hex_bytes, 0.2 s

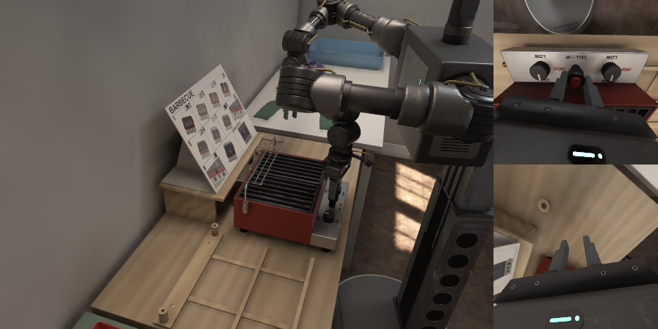R 184 667 1423, 0 100 0, 92 0 40, 29. L 288 736 1007, 0 100 0, -51 -1 -86, 31. Base. Camera 859, 1 53 85, 100 -2 0

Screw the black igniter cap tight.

800800800800800800BDA800800800800802807956800800800
